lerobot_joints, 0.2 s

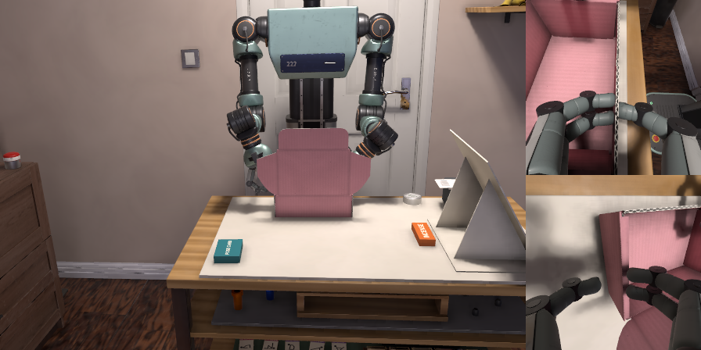R joints 15 -3 93 20 -101 -82, 512 -129 72, 9 38 -92, 3 92 39, 27, tips 0 -22 129, 12 22 128, -12 22 130. L joints 5 -5 93 39 -96 5, 444 45 53, 0 -70 -72, -100 1 -1, 0, tips 0 10 128, 12 -5 129, -12 -5 129. Torso joints 772. Base. Camera 1925 -33 592, -94 -8 -32, -8 100 -3
{"right_j1.pos": 15.0, "right_j2.pos": -3.2, "right_j3.pos": 92.6, "right_j4.pos": 19.7, "right_j5.pos": -101.2, "right_j6.pos": -81.8, "right_grip.pos": 22, "right_thumb_x.pos": 0.0, "right_thumb_y.pos": -22.4, "right_thumb_z.pos": 129.2, "right_index_x.pos": 11.5, "right_index_y.pos": 22.4, "right_index_z.pos": 128.1, "right_middle_x.pos": -11.5, "right_middle_y.pos": 21.7, "right_middle_z.pos": 129.5, "left_j1.pos": 4.9, "left_j2.pos": -5.2, "left_j3.pos": 93.2, "left_j4.pos": 39.1, "left_j5.pos": -96.0, "left_j6.pos": 4.9, "left_grip.pos": 0, "left_thumb_x.pos": 0.0, "left_thumb_y.pos": 10.3, "left_thumb_z.pos": 128.1, "left_index_x.pos": 11.5, "left_index_y.pos": -4.7, "left_index_z.pos": 129.3, "left_middle_x.pos": -11.5, "left_middle_y.pos": -4.8, "left_middle_z.pos": 128.9, "t1.pos": 772.4, "forward.pos": 0.0, "left.pos": 0.0, "turn_left.pos": 0.0}

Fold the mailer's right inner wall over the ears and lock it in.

{"right_j1.pos": 14.8, "right_j2.pos": -3.2, "right_j3.pos": 89.3, "right_j4.pos": 19.0, "right_j5.pos": -98.4, "right_j6.pos": -82.9, "right_grip.pos": 21, "right_thumb_x.pos": 0.0, "right_thumb_y.pos": -22.3, "right_thumb_z.pos": 129.3, "right_index_x.pos": 11.5, "right_index_y.pos": 21.6, "right_index_z.pos": 131.5, "right_middle_x.pos": -11.5, "right_middle_y.pos": 20.7, "right_middle_z.pos": 130.5, "left_j1.pos": 5.2, "left_j2.pos": -5.2, "left_j3.pos": 92.3, "left_j4.pos": 39.1, "left_j5.pos": -95.9, "left_j6.pos": 4.8, "left_grip.pos": 0, "left_thumb_x.pos": 0.0, "left_thumb_y.pos": -1.9, "left_thumb_z.pos": 121.0, "left_index_x.pos": 11.5, "left_index_y.pos": 6.6, "left_index_z.pos": 121.6, "left_middle_x.pos": -11.5, "left_middle_y.pos": 6.3, "left_middle_z.pos": 121.3, "t1.pos": 771.3, "forward.pos": -0.2, "left.pos": -0.1, "turn_left.pos": 0.0}
